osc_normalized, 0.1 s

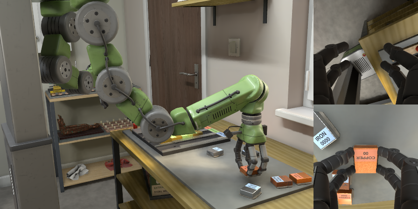R 493 -363 54, 0 0 -100, 24 97 0, 34, tips 19 -25 146, 18 26 146, -18 25 146, -18 -26 146. L 359 443 133, 0 0 -100, 84 -54 0, 58, tips 18 38 147, 18 -37 147, -18 -37 147, -18 36 147. Base. Camera -228 -1062 498, 47 85 -23, 87 -49 -4

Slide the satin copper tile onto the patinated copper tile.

[-0.013, 0.059, 0.033, 0.000, 0.000, 0.000, 0.69, 0.000, 0.000, 0.000, 0.000, 0.000, 0.000, 0.000, 0.000, 0.000, 0.000, 0.000, 0.000, 0.000, 0.000, 0.000, 0.000, 0.000, 0.000, 0.07, 0.000, 0.000, 0.000, 0.000, 0.000, 0.000, 0.000, 0.000, 0.000, 0.000, 0.000, 0.000, 0.000, 0.000, 0.000]
